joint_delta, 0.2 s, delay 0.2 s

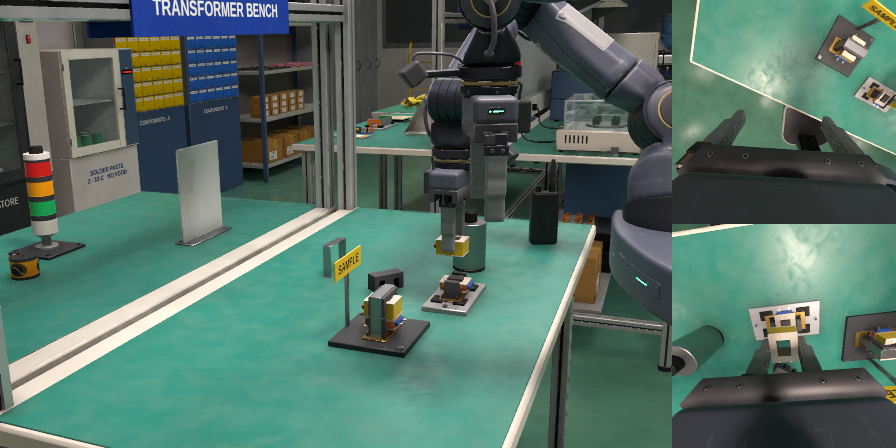R joints 3 47 34 102 -52 59 -97, 441 -56 99, 0 0 -100, 38 92 0, 37. L joints -1 16 0 98 -22 68 10, 438 265 238, 0 0 -100, 0 -100 0, 110. Torso joints 474. Base. Camera 569 1131 429, 5 -97 -24, -100 -4 -2

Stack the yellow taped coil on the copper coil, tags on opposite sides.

R499534495507466480514494 B500500500
